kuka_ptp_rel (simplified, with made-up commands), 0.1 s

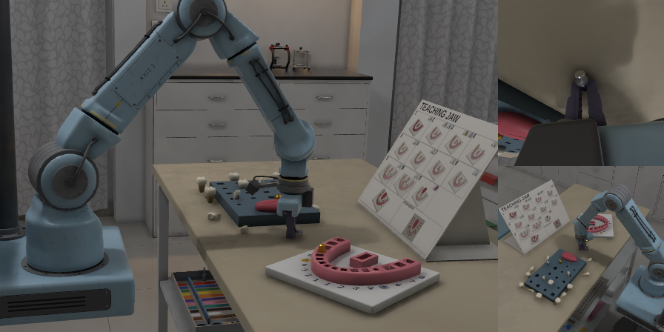R joints -11 36 -13 113 4 37 6, 529 9 14, 1 -1 -100, -45 -89 0, 8. Torso joints 523. Base. Camera 41 -1372 494, 26 94 -23, 96 -26 3

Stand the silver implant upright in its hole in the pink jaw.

GRIP(5.7)
